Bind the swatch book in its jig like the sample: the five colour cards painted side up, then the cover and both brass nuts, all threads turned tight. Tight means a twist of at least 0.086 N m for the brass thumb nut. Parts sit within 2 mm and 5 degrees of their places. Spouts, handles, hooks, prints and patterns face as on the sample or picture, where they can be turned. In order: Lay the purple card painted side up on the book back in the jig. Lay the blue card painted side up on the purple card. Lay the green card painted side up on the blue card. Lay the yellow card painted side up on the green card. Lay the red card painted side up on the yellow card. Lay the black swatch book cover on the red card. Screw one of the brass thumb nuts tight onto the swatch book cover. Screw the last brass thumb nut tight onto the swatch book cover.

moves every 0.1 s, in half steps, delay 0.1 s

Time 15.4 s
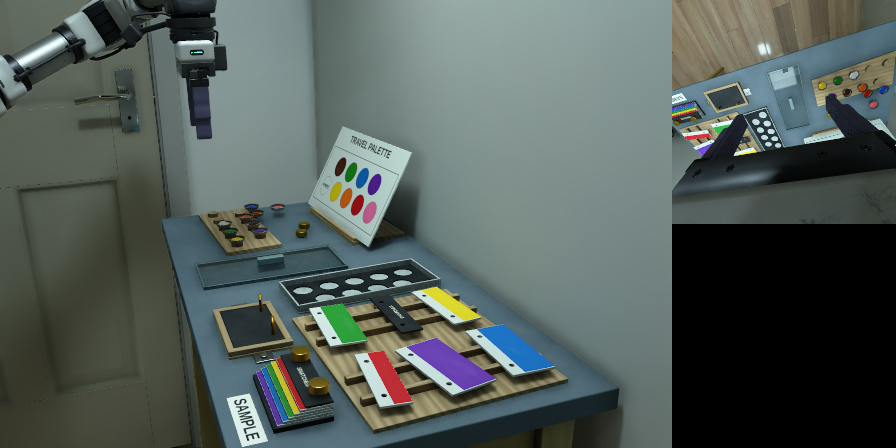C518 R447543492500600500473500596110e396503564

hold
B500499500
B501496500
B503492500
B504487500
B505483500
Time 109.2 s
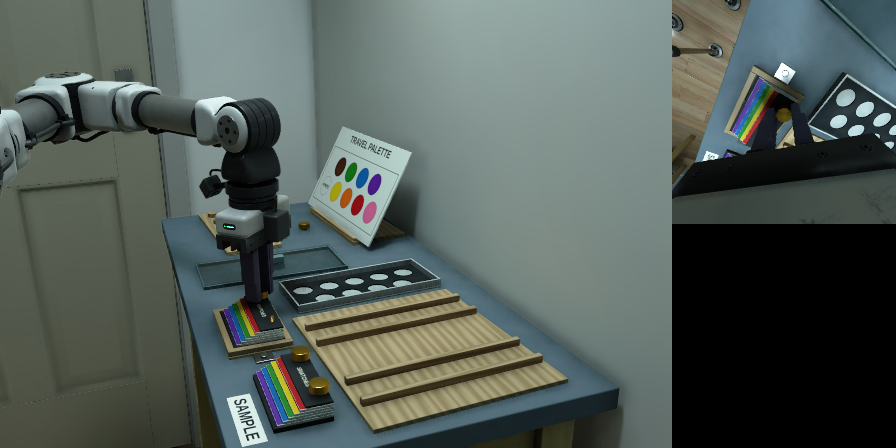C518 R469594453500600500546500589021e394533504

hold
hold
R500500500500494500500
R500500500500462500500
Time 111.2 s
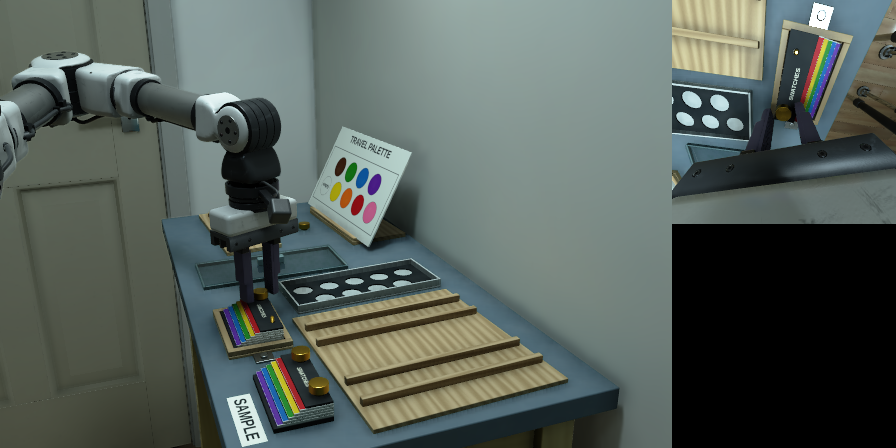C518 R469594453500600500432500427031e394525503

R500500500500474500500
hold
hold
R500500500500502500479
hold
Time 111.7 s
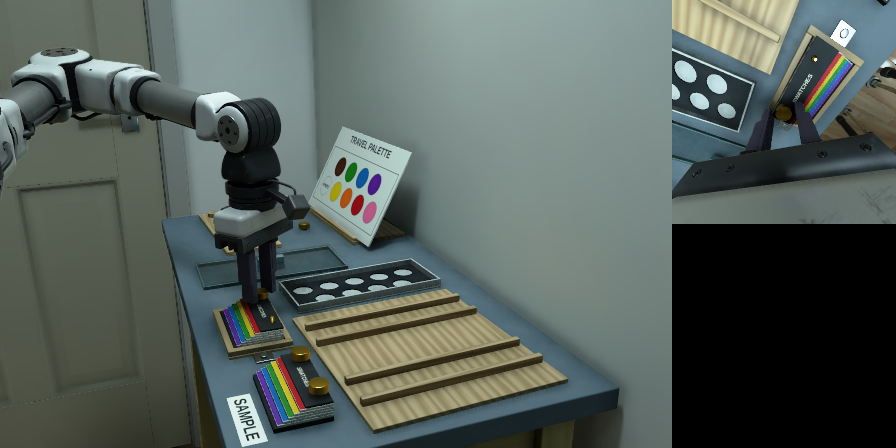C518 R469594453500600500448500415031e394524503

hold
hold
R500500500500504500500
R500500500500538500500
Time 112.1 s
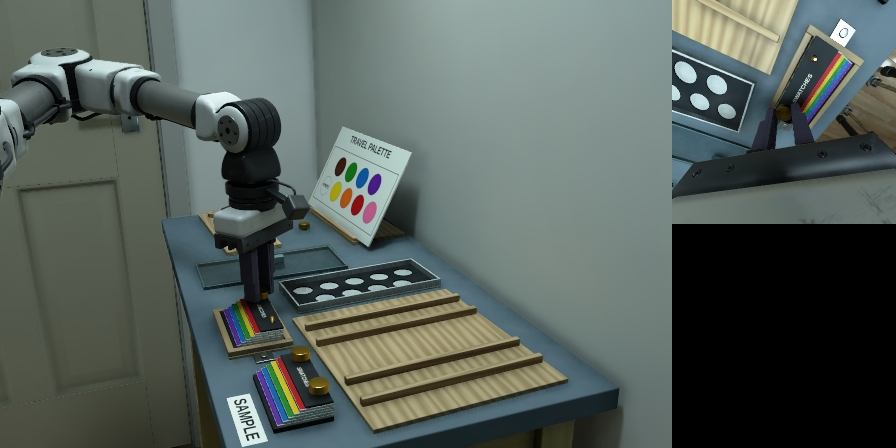C518 R469594453500600500447500415021e394524503

R500500500500578500500
R500500500500600500500
R500500500500604500500
R500500500500604500500
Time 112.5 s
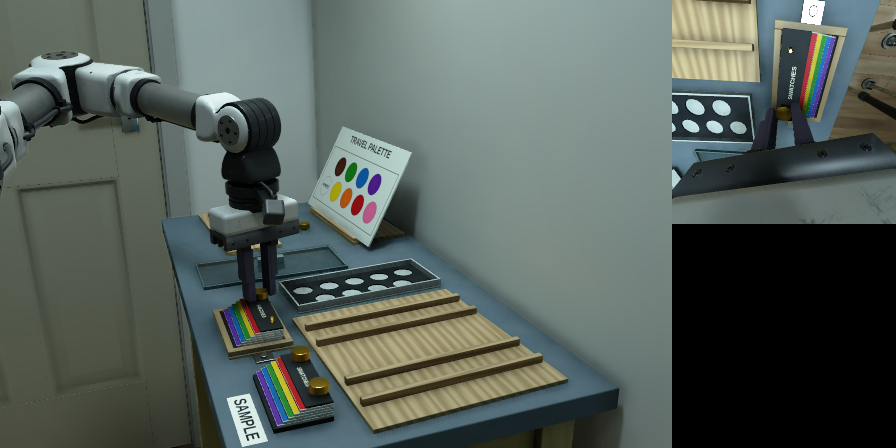C518 R469594453500600500410500457021e394526503

R500500500500604500500
R500500500500604500500
R500500500500604500500e500518502
R500500500500604500500
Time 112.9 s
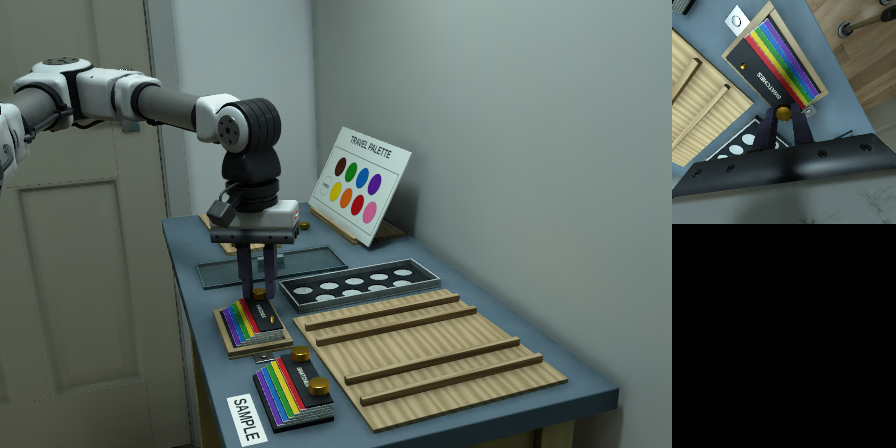C518 R469594454500600500405500532021e394529504

R500500498500604500500
R500500498500604500500
R500500500500602500500
R498500500500580500500
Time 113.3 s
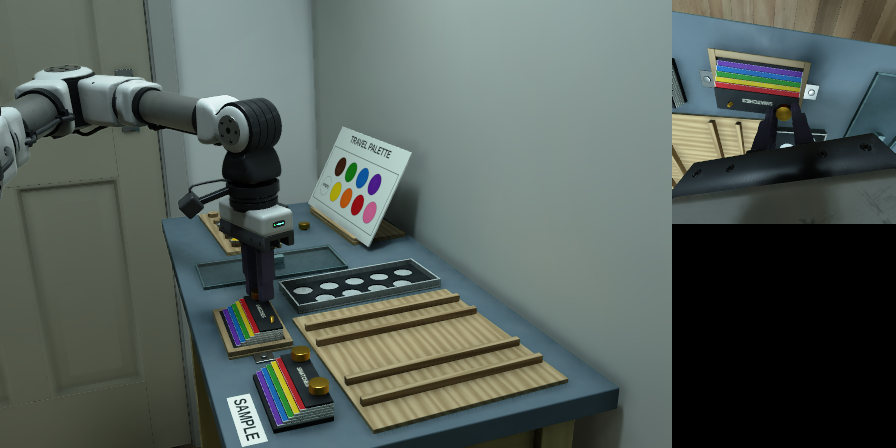C518 R469594453500600500454500589021e394531504

R498500500500554500500
R500500500500482500500
hold
hold
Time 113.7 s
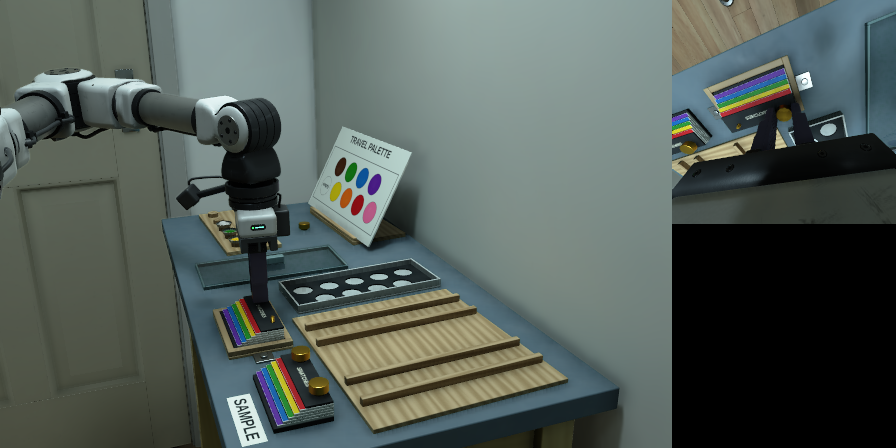C518 R469594453500600500468500595022e394531504

hold
hold
R500500500500500500514
hold
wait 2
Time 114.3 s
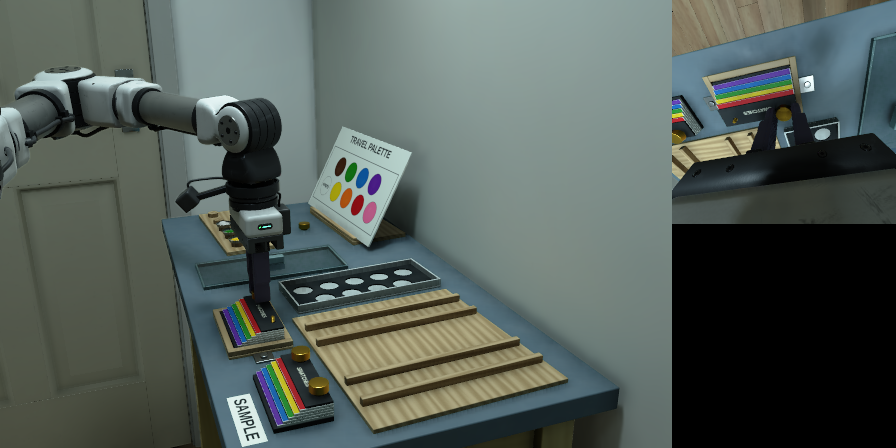C518 R469594453500600500467500594029e394531504

hold
hold
R500498500
R500492500
R501484504500496500500
